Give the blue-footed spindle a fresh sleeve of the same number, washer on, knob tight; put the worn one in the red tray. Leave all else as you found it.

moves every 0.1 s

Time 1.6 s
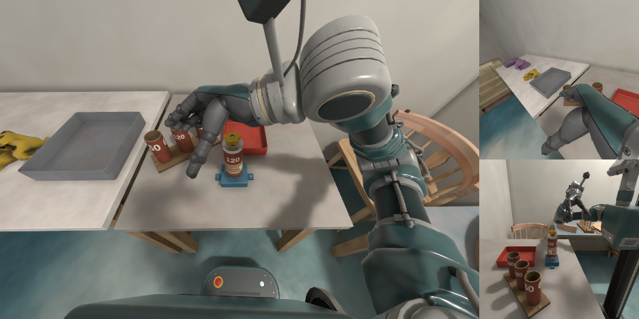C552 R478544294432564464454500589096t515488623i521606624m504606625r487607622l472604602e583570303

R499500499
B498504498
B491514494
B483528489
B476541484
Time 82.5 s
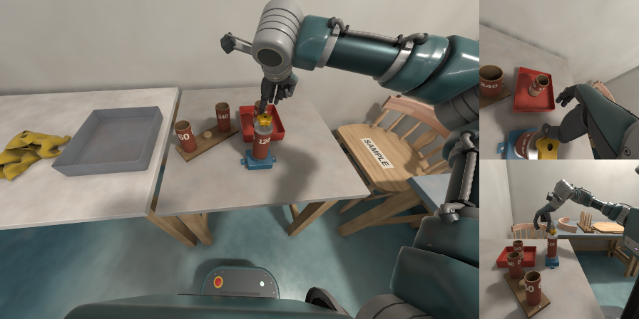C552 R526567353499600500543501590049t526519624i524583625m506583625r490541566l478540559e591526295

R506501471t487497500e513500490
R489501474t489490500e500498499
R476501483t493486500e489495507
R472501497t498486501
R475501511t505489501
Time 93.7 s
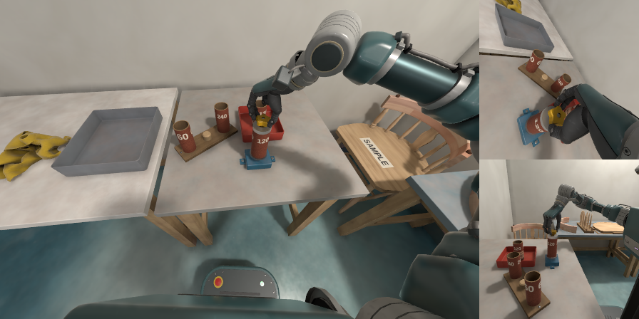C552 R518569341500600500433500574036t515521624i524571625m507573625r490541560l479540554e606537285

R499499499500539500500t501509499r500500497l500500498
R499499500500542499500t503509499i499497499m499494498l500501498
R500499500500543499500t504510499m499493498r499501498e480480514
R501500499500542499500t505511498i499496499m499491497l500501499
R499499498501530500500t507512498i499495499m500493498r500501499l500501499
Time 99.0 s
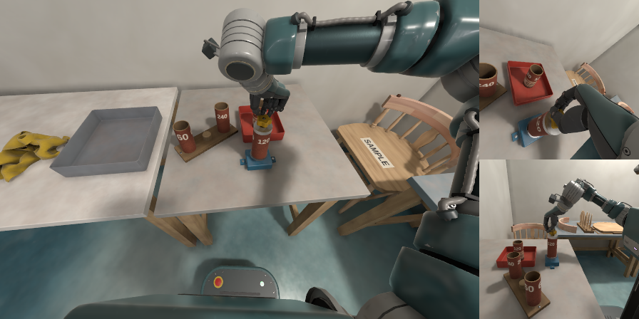C552 R517569342500600501567499574000t530550617i523561624m507569625r490543556l478542551e579513296

R498500500t489463508i501522502m499514500r500498508l501497505
R498499498t488459507i502527502m499521500r500499506l501498508
R499493496t486455505i501522500m500520500
R500485497t485465498m500509500r500500502e499491495
R499476497t495489499r500500502e498479488
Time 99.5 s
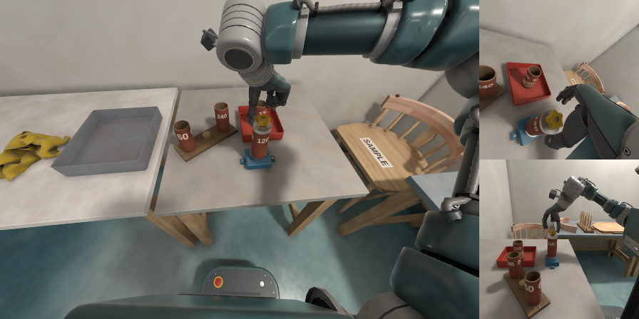C552 R517564343500600500567500574077t513497623i524589625m506590625r490541564l479539559e578511297

R499473493500500501500t500502500e500477485
R501474486504500505500t503508501r500499501e512486483
R505478481508500509500r500499501e524495481
R507481478510500511500e529499479
R506483477510500511500
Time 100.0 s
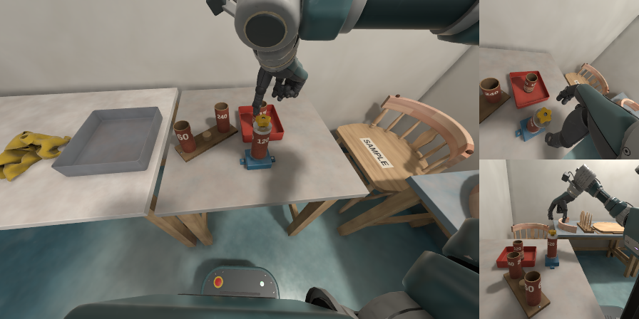C552 R519552335486598513567500574070t515504624i524589625m506590625r490540566l479539559e586505287

R503486479510500511500
R503489482509500510500
R501494489505500507500
hold
R498500500
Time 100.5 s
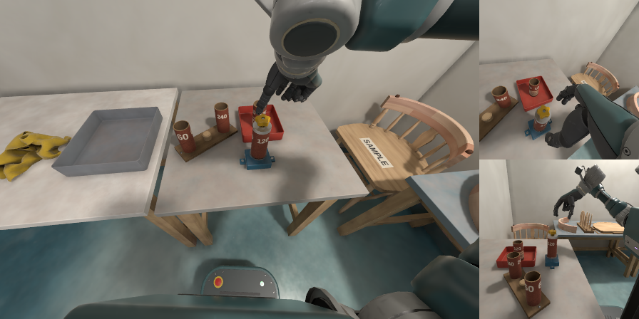C552 R520548330474594523567501574070t515504624i524589625m506590625r490540566l479539559e595506280

hold
R499500500500499499500t500505501i499496501m500497500
R499503503499494497500t500507501i499493501m500495500
R498506506498488494500t500506500i500494500m500495500
R498507508497486493500m500495500
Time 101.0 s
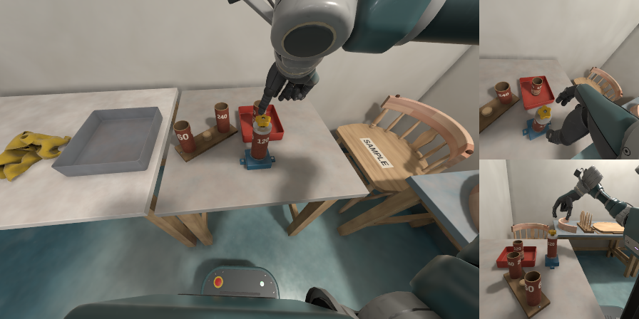C552 R520550332478596517558499582058t515511624i524583626m506585625r490540566l479539559e595508281

R497507508497486493500t500508499i500497499m500495499l500500499
R497508508498486493500t499500500i500499500m500498500l500499500
R497508508498485493500
R497508508497485493500t500497500i500501500l500500501e501505502
R497508507497486493500t500499500
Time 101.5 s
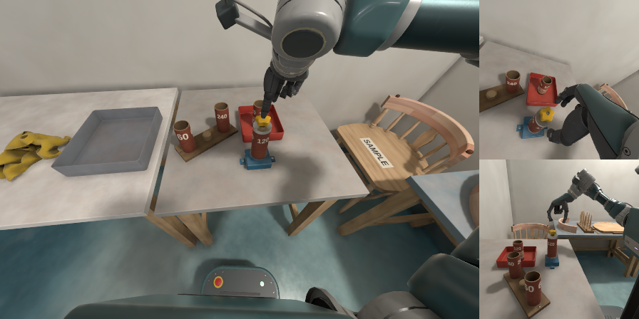C552 R519554336486599508536498593055t515512624i524582625m506582625r490540566l479539560e596511283

R497508506498486493500
R497509506498486493500
R497510506497486493500
R497511505497486494500
R497514504498491496500
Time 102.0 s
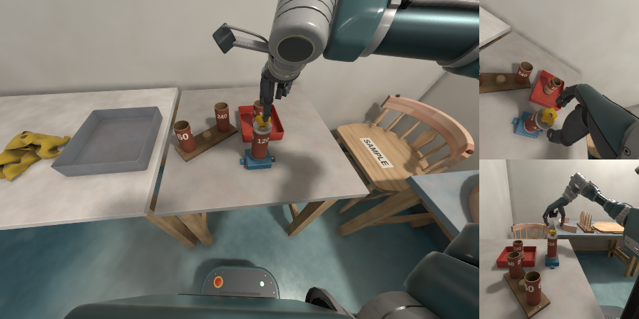C552 R518560340499600500508500600056t515512624i524582625m506582625r490540566l479539560e595514286

R498518504500496498500
R498522503
R499522501500500500500e501507503
R499513499
hold
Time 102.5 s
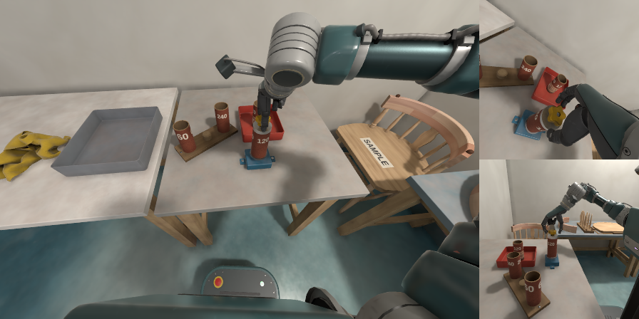C552 R518569341500600500506500600056t515512624i524582625m506582625r490540566l479539560e595517288

hold
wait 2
R499500499t500505500i500495500m500495500
hold
Rt500505500i500495500m500495500
Rt500504500i500495500m500495500
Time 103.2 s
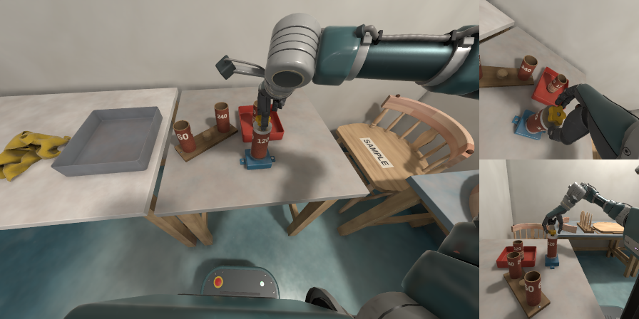C552 R518569341500600500506500600045t515516624i524577625m506577625r490540566l479539560e595518288

Rt500504500m500495500
Rt500504500i500496500m500495500
Rt500504500i500501500m500501500
Rt500504500
Rt500504500
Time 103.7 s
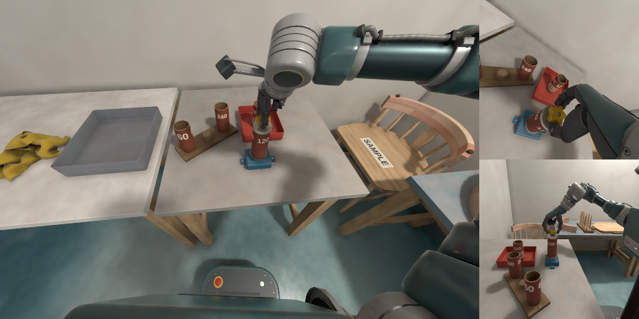C552 R518569341500600500506500600039t515522624i524576625m506576626r490540566l479539560e595517288

Rt500504500
Rt500505499i500497500m500496499l500500499
Rt501517496i499491499m500489497r500500498l500500498
Rt503529490i498485497m500484495r500500497l501500497
Rt503532488i498484496m500483494
Rt503533488i498483496m500483494r500500497l501501497
Rr500500497
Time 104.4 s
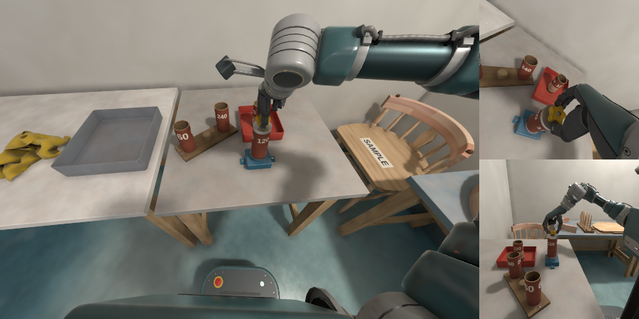C552 R518569341500600500506500600034t515525624i524574625m506574625r490540563l479539557e595518288

Rl500500498
Rr500500497l500500498
hold
Rr500501497l500501498
hold
hold
Rr499501499l500501498
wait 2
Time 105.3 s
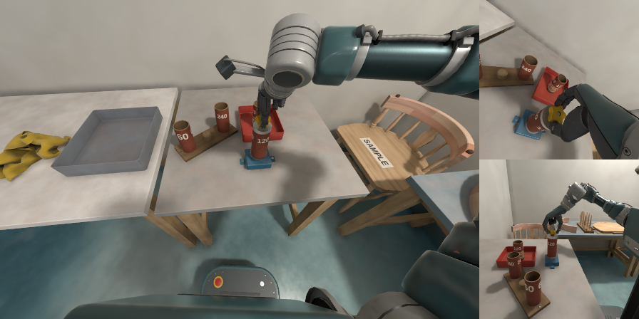C552 R518569341500600500506500600034t515525624i524574625m506574625r490541557l478541551e595518288

Rr500501499
R499499500500503500500
R499499500500509500500
R499499499500513499500
R499499499501514499500
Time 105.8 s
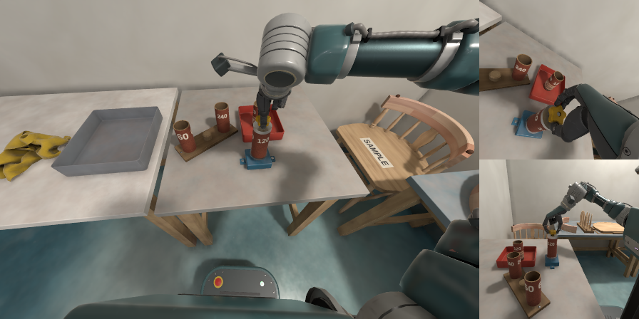C552 R518569341500600500519500598034t511525624i524573625m507574625r490542556l478541551e593516289

R500499499501514500500t507533488r500501500
R500499499500514500500
R501499499500515499500t511533488
R501499499500515499500
R500499499500512500500t514533488
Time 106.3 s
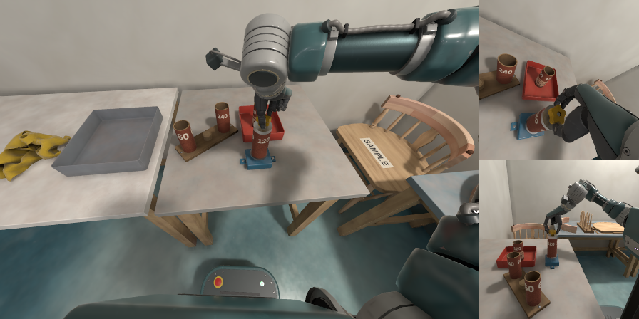C552 R518569341500600500543500590032t507525623i525572625m508574625r490543556l478541551e587514293

hold
Rt517533487m498482494
hold
Rt518533487
hold
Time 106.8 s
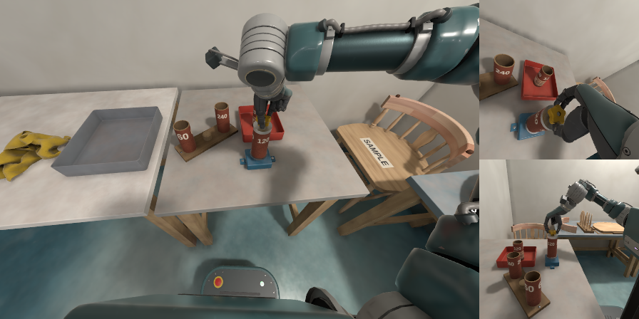C552 R518569341499600500545500589032t509525624i525572625m507573625r490543556l478541551e586513293

Rt519533487
hold
hold
R499499499t510518496i498492499m499492498
R498499498t499500500i500499500m500500501
Rt499499500i500501500m500501500
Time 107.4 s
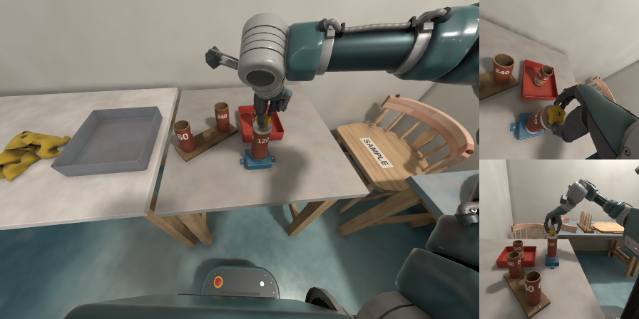C552 R518569341499600500545500589033t510525624i525573625m507573625r490543556l478541551e586513293

R498499498t500499500i500501500m500501500e497496500
R498492498t501498499i500502499m500502499
R499483498t501498500i500502500m500502500
R500475496t503489500i499508500m500508500r500498503l500500502
R501472493500500501500t504485501i498513501m500513500r500497504l500499503
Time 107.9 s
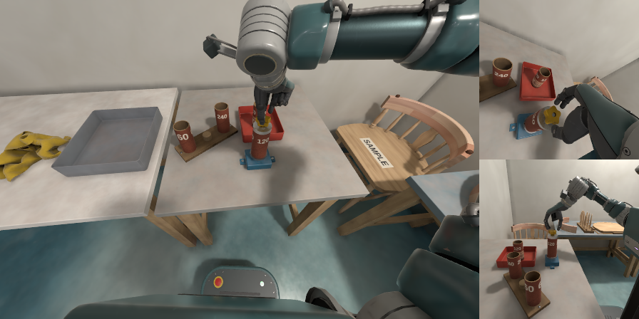C552 R518563340500600500546500589043t510520624i526578625m507579625r490542557l478541551e586510291

R502474487503500506500t504484501i498515500m499514500r500498506l501498506
R504478482506501511500t503490500i499508500m499508500l500499503
R506481478507500513500i500501500m499502500
R506483478507500513500m500498500r500500502l500500502e528505475
R505486480507500513500i500499500r500500502
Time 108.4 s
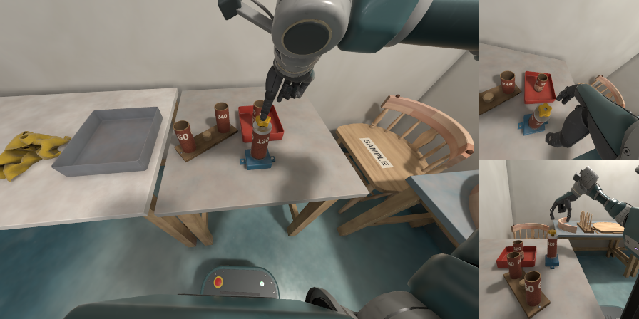C552 R520551331481598510546500589071t514504624i524590626m506591625r490540563l478540556e597510281

R503489483506500512500r500500502
R501494490503500508500r500500502l500500502
hold
R498500499
Rl501499501
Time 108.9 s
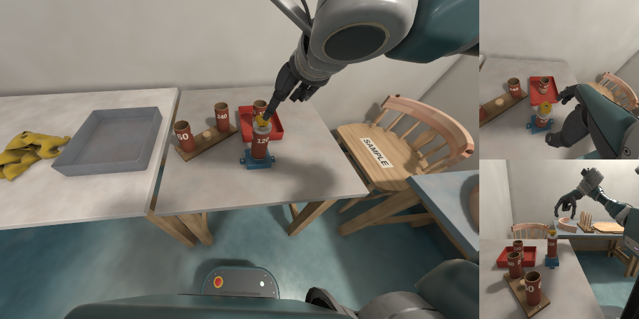C552 R521548327470594515546500589070t514504624i524589626m506589625r490540566l478540559e603513276

hold
hold
hold
hold
hold
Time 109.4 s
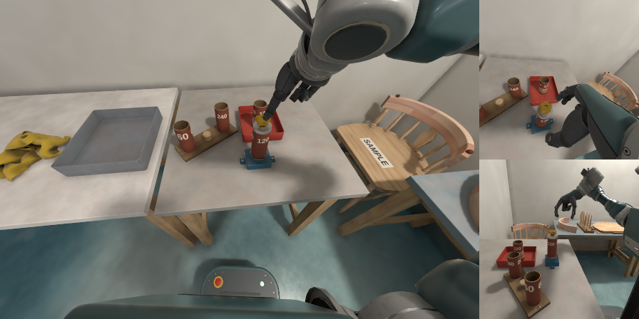C552 R521548327470594515546500589070t514504624i524589626m506589625r490540566l479539560e603513276

hold
hold
hold
hold
hold
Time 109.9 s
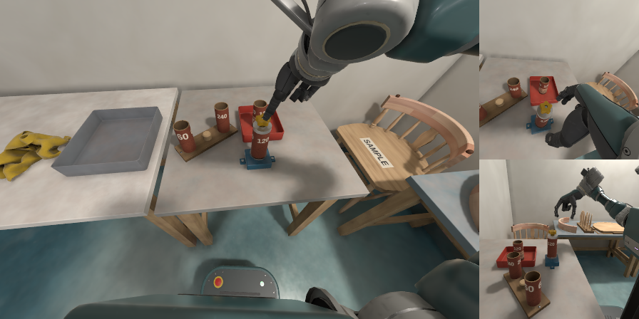C552 R521548327470594515546500589070t514504624i524589626m506589625r490540566l479539560e603513276

done
